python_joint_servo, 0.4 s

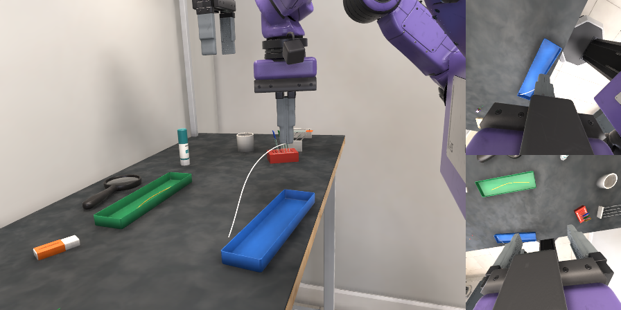R joints 140 -10 27 33 41 -136 75, 560 -58 288, 0 0 -100, 0 -100 0, 94. L joints 142 31 65 111 -17 -99 17, 394 78 140, 0 1 -100, -99 -17 0, 0. Torso joints 609. Camera 262 670 270, 35 -90 -26, -94 -35 -6
right.servo_j([2.438, -0.183, 0.464, 0.571, 0.712, -2.366, 1.304])
right.gripper.move(0.094)
left.servo_j([2.481, 0.548, 1.133, 1.934, -0.297, -1.735, 0.290])
left.gripper.move(0.000)
torso.move(0.609)

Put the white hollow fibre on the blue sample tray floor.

right.servo_j([2.442, -0.180, 0.464, 0.577, 0.711, -2.363, 1.302])
left.servo_j([2.401, 0.490, 1.076, 2.007, -0.468, -1.527, 0.420])
